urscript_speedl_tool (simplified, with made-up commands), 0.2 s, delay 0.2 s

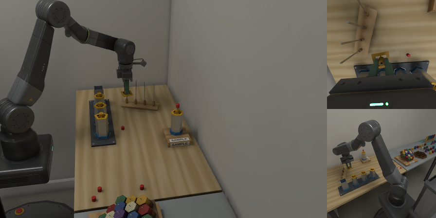R -158 733 1429, 1 100 0, 24 -1 -97, 17. Base. Camera 1672, 2 50 86, 100 -4 0

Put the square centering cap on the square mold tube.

speedl(in_tool([-0.188, -0.133, -0.051, -0.03, 0.03, 0.16]), a=5)
rq_move(238)
set_base([0.000, 0.000, 0.00])
